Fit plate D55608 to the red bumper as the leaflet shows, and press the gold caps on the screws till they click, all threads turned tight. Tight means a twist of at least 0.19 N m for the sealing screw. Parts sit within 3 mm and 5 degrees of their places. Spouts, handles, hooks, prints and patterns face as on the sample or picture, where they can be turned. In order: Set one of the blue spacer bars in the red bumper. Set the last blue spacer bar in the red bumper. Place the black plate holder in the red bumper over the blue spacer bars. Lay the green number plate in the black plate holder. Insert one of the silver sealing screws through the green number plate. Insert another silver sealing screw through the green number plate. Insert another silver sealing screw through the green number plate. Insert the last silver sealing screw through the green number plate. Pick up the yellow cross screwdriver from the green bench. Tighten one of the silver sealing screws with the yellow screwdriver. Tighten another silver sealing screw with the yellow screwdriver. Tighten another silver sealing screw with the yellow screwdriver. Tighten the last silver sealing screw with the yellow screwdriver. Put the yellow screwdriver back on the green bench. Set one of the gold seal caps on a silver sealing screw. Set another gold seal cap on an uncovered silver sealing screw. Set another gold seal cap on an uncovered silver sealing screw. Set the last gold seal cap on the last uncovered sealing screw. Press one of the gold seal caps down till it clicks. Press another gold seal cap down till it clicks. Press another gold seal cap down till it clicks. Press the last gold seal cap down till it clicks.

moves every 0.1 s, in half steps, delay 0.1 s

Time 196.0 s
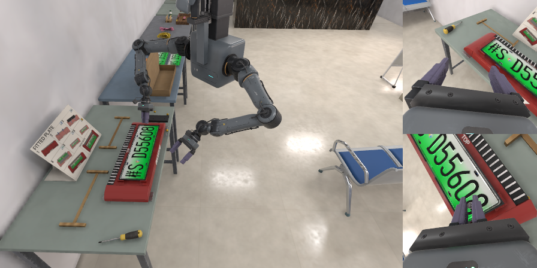C541 R409739559494583445410520539015e394649664 L471724468433553448438500578094e586656472

R480502394474492516500e490524435
R479502391476492517500e496532433
R480504394476492517500e501538431
R481506394476494517500
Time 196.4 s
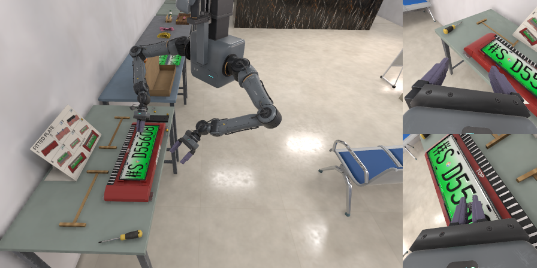C541 R404739535489570430406515530015e393655649 L471724468433553448438499578094e586656472

R481506394476494517500
R481508396476496517500
R481512403479496516500
R484514420481496515500
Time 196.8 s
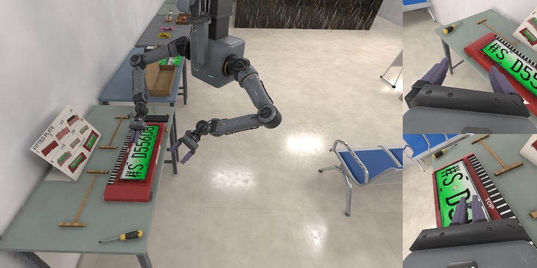C541 R400740511485554418403508523015e395664633 L471724468433553448438500578094e586657472

R487514437485498512500
R491516460489498508500
R494512477493500505500
R497508492
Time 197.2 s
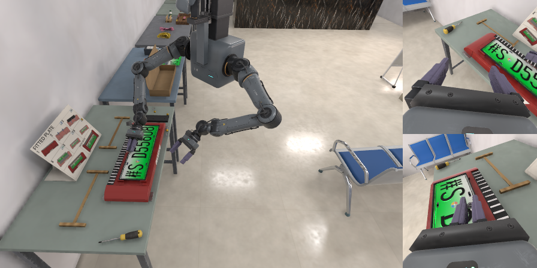C541 R397743497482543411402502520015e400671621 L472724468433553448438500578094e586657472

hold
hold
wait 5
R499500493
R497500483499500502500
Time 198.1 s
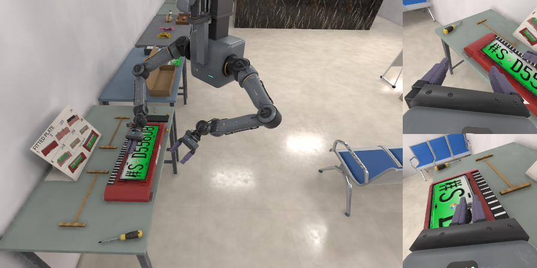C541 R397744495481542411402501521015e401673620 L471724468433553448438499578094e586656472

R497502470
R497504458499498502500
R496504455500498504500
R495504457
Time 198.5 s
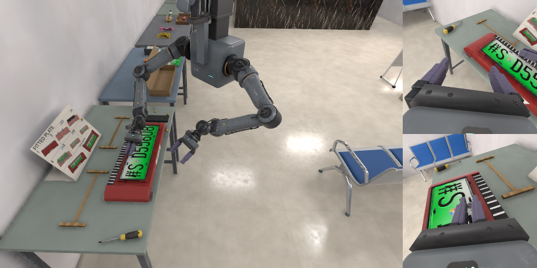C541 R396744489482541411402500520015e403674615 L471724468433553448438500578094e586657472

R496506464
R496506476
R497504487
R498504495
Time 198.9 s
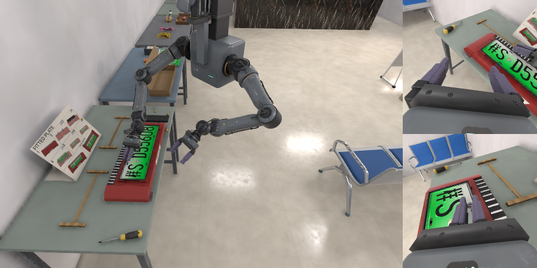C541 R396745481481541411402498520015e407676607 L472724468433553448438500578094e586657472

hold
R501502498
hold
hold
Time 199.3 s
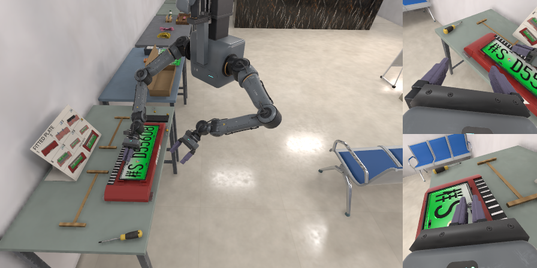C541 R395746481481541411402498520015e407676606 L471724468433553448438499578094e586657472

hold
R499502502
R499506502
R502508501
R503506499
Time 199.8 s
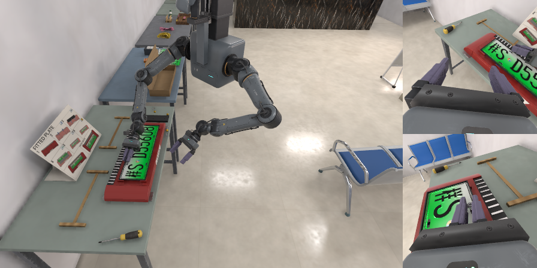C541 R395747481481541411402498520015e408676606 L471724468433553448438499578094e586656472

R500506500
R498508499
R500510500
R500508500
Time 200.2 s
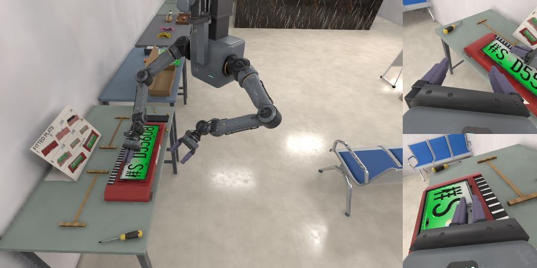C541 R395749481481541411402498520015e409677606 L471724468433553448438499578094e586656472

hold
hold
hold
R500500500499500502511
hold
